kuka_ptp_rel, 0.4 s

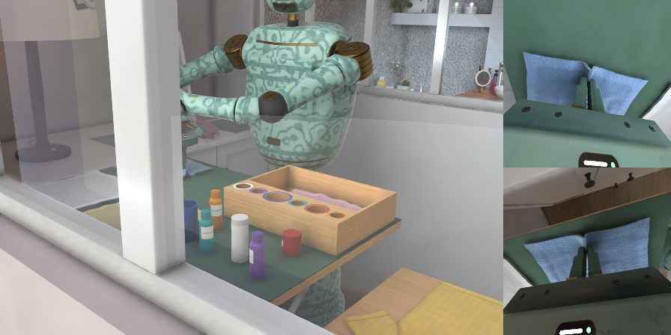R joints 55 53 -57 102 105 -114 -9, 460 -307 27, -1 0 -100, -100 3 1, 6. L joints 71 -14 -75 56 96 -113 11, 466 -119 26, -1 -1 -100, 100 -4 -1, 4. Torso joints 347. Base. Camera 1484 1093 517, -71 -64 -30, -67 74 1

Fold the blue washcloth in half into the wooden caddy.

R: PTP_REL {A1 4.41, A2 1.42, A3 -0.75, A4 2.06, A5 5.86, A6 -4.08, A7 3.62}
R: GRIP(7.1)
L: PTP_REL {A1 3.06, A2 0.42, A3 1.13, A4 2.64, A5 4.98, A6 -4.66, A7 4.22}
L: GRIP(0.0)
